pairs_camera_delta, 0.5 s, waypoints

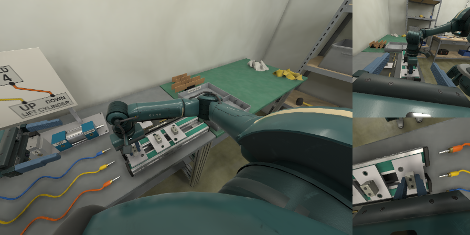R -176 139 524, 1 72 69, -83 39 -40, 22. L -337 58 344, 88 -27 39, 46 70 -54, 110. Base. Camera 1393, 0 -73 -69

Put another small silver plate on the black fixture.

R: position x=+2 y=-20 z=-7 rotation rx=-0.1 ry=+1.1 rz=+1.0 grip=-9 | base forward=+0 left=+0 turn_left=+0.0
